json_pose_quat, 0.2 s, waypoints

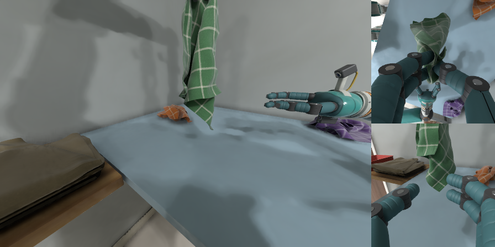R 528 -153 105, 0 100 -1, 100 0 -1, 35, tips 0 -27 145, 12 25 147, -12 25 147. L 542 44 334, 0 -1 -100, 100 0 0, 0, tips 0 6 146, 12 -5 147, -12 -5 148. Base. Head 10 22. Camera 193 16 172, 91 16 -38, 17 -98 0
{"right": {"position": [0.528, -0.153, 0.105], "rotation": [0.498, -0.505, -0.500, -0.497], "gripper": 0.035, "thumb": [0.000, -0.027, 0.145], "index": [0.012, 0.025, 0.147], "middle": [-0.012, 0.025, 0.147]}, "left": {"position": [0.542, 0.044, 0.334], "rotation": [0.005, 0.709, 0.705, -0.003], "gripper": 0.000, "thumb": [0.000, 0.006, 0.146], "index": [0.012, -0.005, 0.147], "middle": [-0.012, -0.005, 0.148]}, "base": [0.000, 0.000, 0.000], "head": [0.174, 0.385]}

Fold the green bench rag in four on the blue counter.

{"right": {"position": [0.529, -0.153, 0.105], "rotation": [0.497, -0.505, -0.501, -0.497], "index": [0.012, 0.026, 0.146], "middle": [-0.012, 0.026, 0.146]}, "left": {"thumb": [0.000, -0.024, 0.126], "index": [0.012, 0.020, 0.133], "middle": [-0.012, 0.020, 0.133]}}
